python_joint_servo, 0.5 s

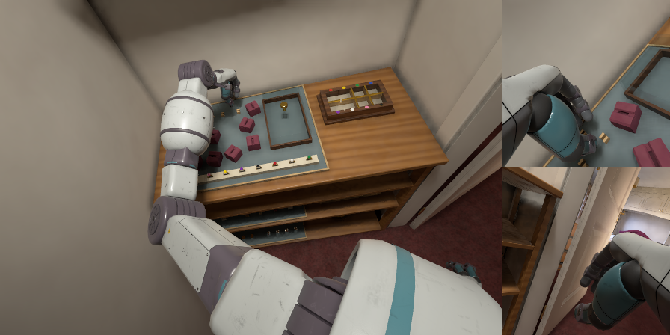R joints 1 28 -43 109 -72 -47 104, 428 -70 624, 56 13 -82, 83 -17 53, 30, tips 21 33 154, 30 83 155, 6 83 154. L joints 25 55 22 78 56 -64 -12, 624 820 909, 6 3 -100, -97 -22 -7, 23, tips 21 -36 153, 30 -80 154, 5 -80 154. Torso joints 493. Base. Camera 61 249 1604, 38 40 -83, 51 -84 -18
right.servo_j([0.016, 0.482, -0.756, 1.908, -1.250, -0.814, 1.807])
right.gripper.move(0.030)
right.move_thumb(0.021, 0.033, 0.154)
right.move_index(0.030, 0.083, 0.155)
right.move_middle(0.006, 0.083, 0.154)
left.servo_j([0.440, 0.956, 0.391, 1.356, 0.974, -1.115, -0.211])
left.gripper.move(0.023)
left.move_thumb(0.021, -0.036, 0.153)
left.move_index(0.030, -0.080, 0.154)
left.move_middle(0.005, -0.080, 0.154)
torso.move(0.493)
base.move(0.000, 0.000, 0.000)

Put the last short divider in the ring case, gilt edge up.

right.servo_j([0.016, 0.480, -0.756, 1.907, -1.251, -0.816, 1.806])
left.servo_j([0.347, 0.957, 0.519, 1.260, 0.823, -1.031, -0.069])
left.move_thumb(0.021, -0.037, 0.153)
